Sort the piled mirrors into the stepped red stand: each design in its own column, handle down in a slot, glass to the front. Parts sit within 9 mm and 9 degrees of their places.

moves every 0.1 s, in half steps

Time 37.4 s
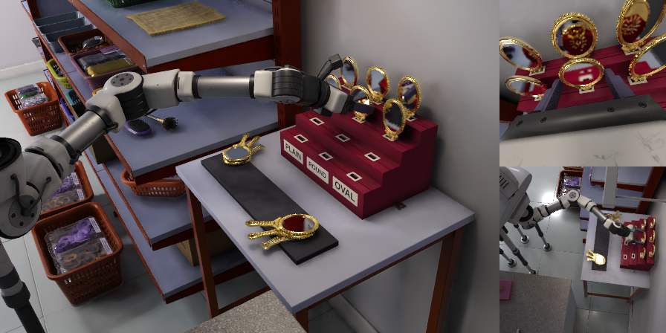C533 R555636521577545545551500414079e421613502

R500502500499502502515
hold
R499502502500500500500
hold
hold
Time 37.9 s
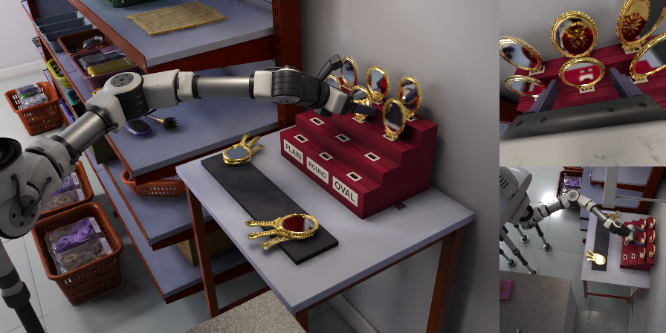C533 R555636522577545545550500414094e420613503

hold
hold
hold
hold
hold
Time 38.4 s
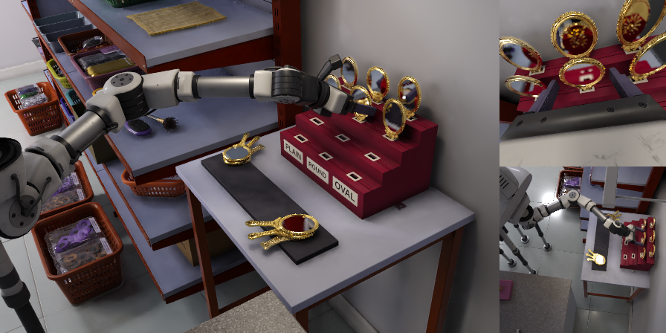C533 R555636522577545545550500414094e420613503

hold
hold
hold
R482498491
R461498484501500503500
R432498482510506512500
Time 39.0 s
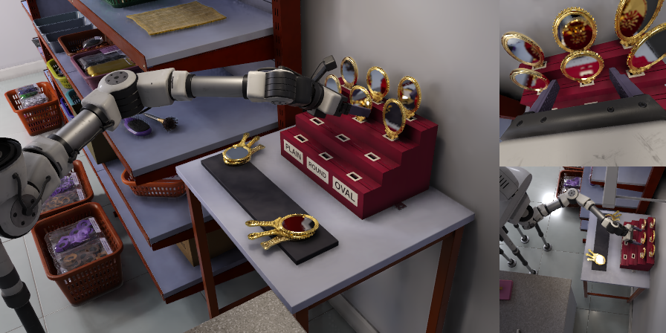C533 R550635519577546545550502413094e417612504

R410504484521512525500
R403512497536522541500
R408518507546530555500e443440505
R416522514551536565500e458452499
R423524519550540567500e465474502
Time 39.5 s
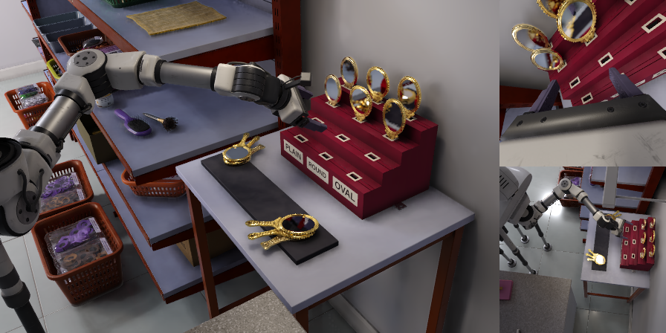C533 R527639520565560547518549415094e402600508

R426524522547544568500e470492506
R428524523543546569500e472498507
R430526523539550568500e475510510
R430526523535552568500e476500506
R429526525531554567500e477496504
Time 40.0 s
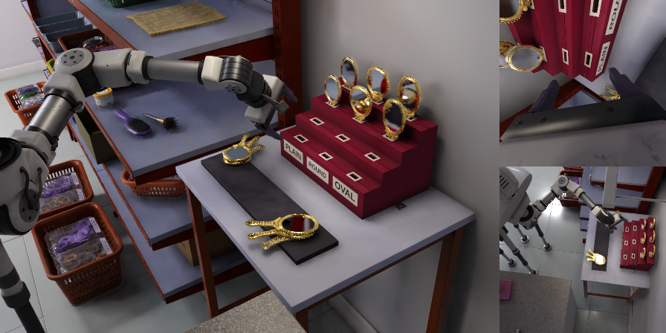C533 R509646525544576548449565444094e394600509

R429524525528556568500e480498503
R429526525525560567500e480498503
R430526523520562567500e481488499
R427528525516562566500e480494501
R427532525513560564500e480516508
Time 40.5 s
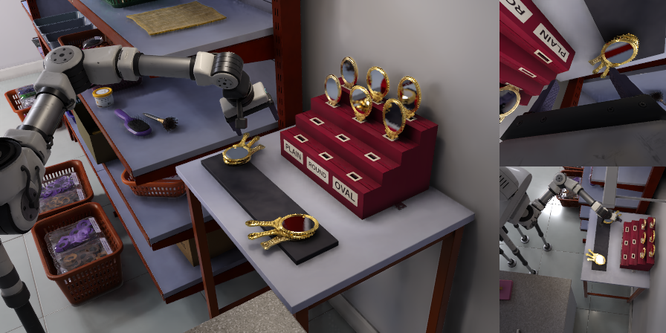C533 R490652532522586546404526496094e388598510

R422544527508554554500e471522511
R425550526504544542500
R442548519501526526500
R469542510
R488528504
